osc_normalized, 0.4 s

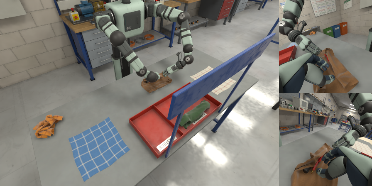R 447 -45 66, -53 1 -85, -4 100 3, 25, tips 12 20 104, 17 58 106, 4 58 105, -11 58 102. L 454 94 66, -53 0 -85, 1 100 0, 25, tips 13 -21 105, 18 -58 105, 3 -58 105, -11 -58 103. Base. Camera 1082 -582 770, -58 39 -72, 57 82 -1

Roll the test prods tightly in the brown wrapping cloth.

[0.052, -0.101, 0.049, -0.036, -0.314, -0.087, 0.37, 0.000, 0.000, 0.000, 0.000, 0.000, 0.000, 0.000, 0.000, 0.000, 0.000, 0.000, 0.000, 0.035, 0.051, 0.050, 0.011, -0.311, 0.048, 0.39, 0.000, 0.000, 0.000, 0.000, 0.000, 0.000, 0.000, 0.000, 0.000, 0.000, 0.000, 0.000, 0.000, 0.000, 0.000]
